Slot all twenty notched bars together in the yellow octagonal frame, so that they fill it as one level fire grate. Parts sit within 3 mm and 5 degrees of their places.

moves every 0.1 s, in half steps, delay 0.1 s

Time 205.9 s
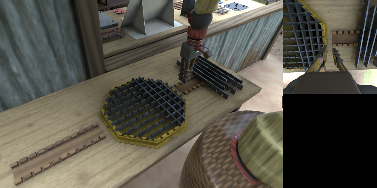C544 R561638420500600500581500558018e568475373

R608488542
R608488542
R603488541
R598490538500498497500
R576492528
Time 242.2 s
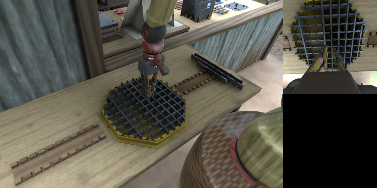C544 R517639394501600500581500558018e541475357

R603494555
R603494555
R602494556
R602494556
R602494556
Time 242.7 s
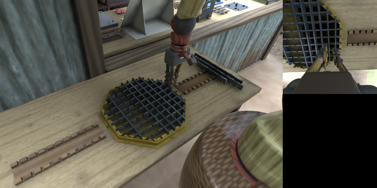C544 R543638409500600500581500558018e557475365

R602492556
R602492556
R601494555
R601494555
R601494555
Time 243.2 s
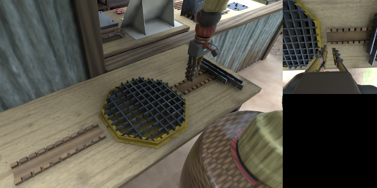C544 R568637423500600500581500558018e573477371

R602494553
R601492555
R599492556
R598492555
R598494552
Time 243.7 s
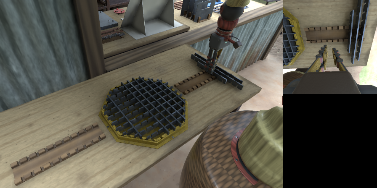C544 R594636438500600499581501558018e588481377

R598492552501498499500
R595492549
R588492548
R569494538
R548496525
